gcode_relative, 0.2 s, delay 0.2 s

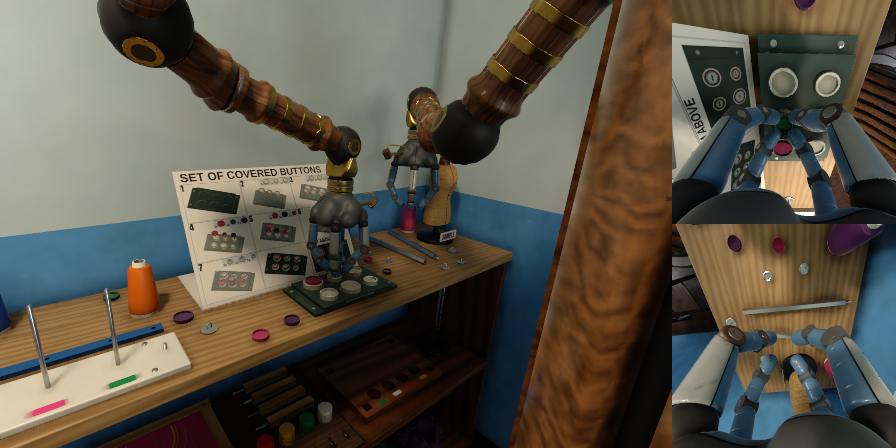R 702 -401 160, 0 0 -100, 75 -66 0, 36, tips 0 -28 179, 28 0 179, 0 28 179, -28 0 179. L 587 -94 53, 0 1 -100, -56 -83 0, 24, tips 0 23 178, 22 0 178, 0 -21 178, -22 0 178. Base. Camera -100 281 392, 84 -45 -29, -46 -89 4

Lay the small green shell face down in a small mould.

T1 G91 G1 X0.0 Y0.0 Z0.0 A0.0 B0.0 C0.0 S36.8
T2 G91 G1 X0.0 Y0.0 Z0.0 A0.0 B0.0 C0.0 S23.8
